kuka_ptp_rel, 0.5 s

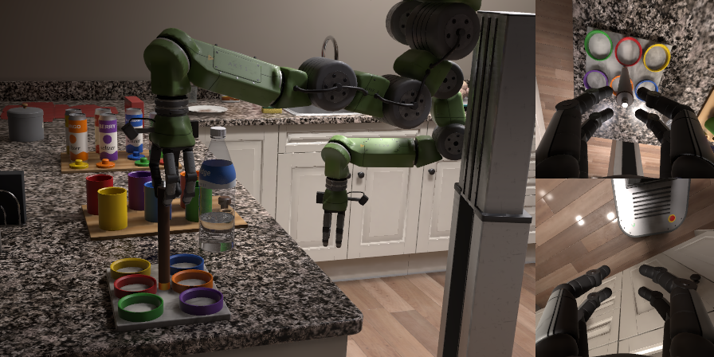R joints 0 -34 6 116 146 106 63, 246 -199 809, 0 0 -100, 12 99 0, 40, tips 18 -28 147, 18 28 146, -18 28 146, -18 -28 146. L joints 24 32 59 16 51 -136 146, 594 423 1111, 0 0 -100, 48 -88 0, 33, tips 18 24 146, 18 -25 147, -18 -24 147, -18 24 146. Torso joints 827. Base. Camera 388 1614 1471, 3 -96 -26, -100 -3 3

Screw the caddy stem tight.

R: PTP_REL {A1 0.00, A2 0.00, A3 0.02, A4 0.01, A5 -0.03, A6 0.05, A7 -0.02}
R: GRIP(40.2)
L: PTP_REL {A1 0.04, A2 0.44, A3 -0.52, A4 0.01, A5 0.07, A6 -0.09, A7 -1.55}
L: GRIP(22.9)
L: SET_thumb({thumb_x 0.0, thumb_y -2.7, thumb_z -0.9})
L: SET_index({index_x 0.0, index_y 4.2, index_z -0.3})
L: SET_middle({middle_x 0.0, middle_y 4.1, middle_z -1.2})
L: SET_ring({ring_x 0.0, ring_y -4.0, ring_z -0.9})
